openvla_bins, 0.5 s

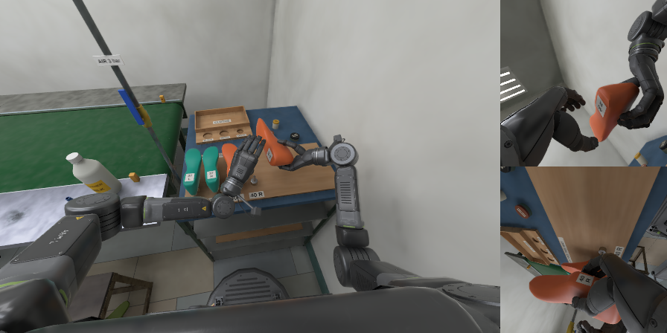R 106 -69 629, -86 -48 20, -17 63 76, 41, tips 15 17 124, 21 73 126, 4 74 125, -12 73 122, -28 71 109. L 27 -55 587, 36 -56 75, -29 69 66, 70, tips 15 -4 125, 21 -89 126, 4 -89 126, -12 -90 121, -28 -92 108. Base. Head -5 50. Camera 1456, 0 -64 -77

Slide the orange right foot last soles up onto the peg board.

128 128 128 128 128 128 71 128 128 128 128 128 128 128 128 128 128 128 128 128 128 128 147 121 140 128 134 130 171 128 126 128 128 131 128 128 131 128 128 132 128 128 131 129 128 128 128 128 128
